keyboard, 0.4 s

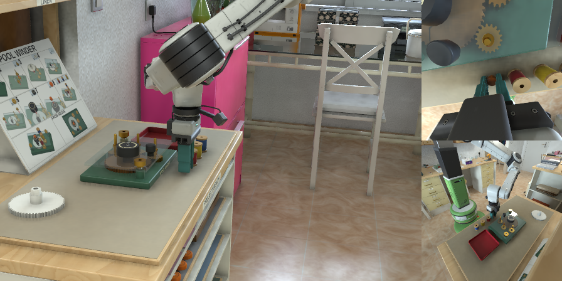R -44 525 1374, 1 100 0, 21 0 98, 20. Base. Camera 554, 1 32 95, 100 -3 0

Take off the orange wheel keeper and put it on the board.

> f3 z11
